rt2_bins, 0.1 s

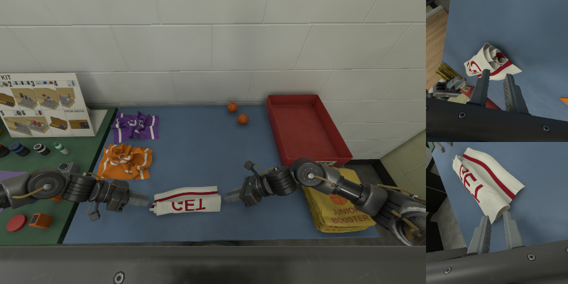R 338 -61 856, -2 76 -65, 82 -36 -44, 21. L 325 254 856, 2 -75 -66, 80 41 -44, 23. Base. Head 0 54. Camera 123 0 1510, 58 0 -81, 0 -100 0

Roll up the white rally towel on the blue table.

0 128 128 128 128 96 154 200 127 128 128 130 97 100 201 128 128 128 128 128
